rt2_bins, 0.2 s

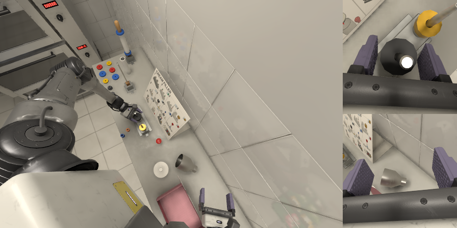R 251 -155 394, 77 54 -35, 57 -82 0, 94. L 266 436 127, 24 -63 -73, -94 -35 0, 64. Base. Head 45 69. Camera 200 39 1011, 26 26 -93, 71 -71 0

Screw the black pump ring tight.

0 128 128 128 128 128 128 0 129 128 128 128 128 177 82 128 128 128 128 128
